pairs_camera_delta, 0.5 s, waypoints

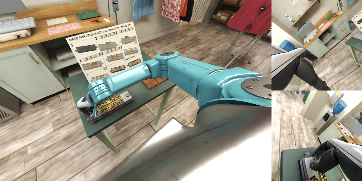R -222 111 520, 1 62 78, -96 -23 19, 17, tips 15 29 124, 24 62 125, 7 62 126. L -551 15 115, 0 62 79, 61 62 -49, 96, tips 15 12 123, 21 -106 124, 4 -106 125. Base. Head -38 52. Camera 520, 0 -62 -79

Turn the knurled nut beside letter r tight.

R: position x=+0 y=+0 z=+0 rotation rx=+0.5 ry=+32.3 rz=+41.1 grip=-15 thumb thumb_x=+2 thumb_y=+13 thumb_z=-4 index index_x=-1 index_y=-6 index_z=-2 middle middle_x=-1 middle_y=-7 middle_z=-3 | L: position x=+0 y=+0 z=+0 | base forward=+0 left=+0 turn_left=+0.0 | head pan=+0.1 tilt=+0.0
